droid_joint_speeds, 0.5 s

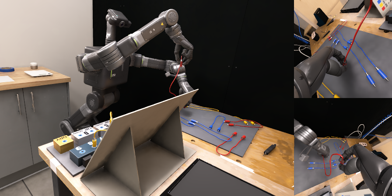R joints 108 27 -63 79 90 -87 21, 535 -63 1193, -8 10 -99, 80 60 0, 6, tips 14 35 123, 23 55 125, 6 57 124, -10 43 55, -22 42 51. L joints 87 34 -81 98 64 -64 37, 549 64 932, 0 -1 -100, -86 51 0, 7, tips 15 -37 124, 23 -58 125, 7 -59 125, -10 -41 57, -21 -40 52. Torso joints 256. Base. Camera 808 -956 1292, -43 85 -32, 88 47 8

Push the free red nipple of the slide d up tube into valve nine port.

[-0.02, 0.32, -0.08, 0.77, -0.17, -0.09, 0.40, 1.00, 0.000, 0.000, 0.000, 0.000, 0.000, 0.000, 0.000, 0.000, 0.000, 0.000, 0.000, 0.000, 0.000, 0.000, 0.000, 0.40, 0.21, 0.12, 0.43, 0.28, -0.42, 0.11, 1.00, 0.000, -0.009, -0.002, -0.001, 0.004, 0.000, -0.002, 0.004, 0.000, 0.001, -0.004, -0.002, 0.000, 0.000, 0.000, 0.003, 0.000, 0.000, 0.000]
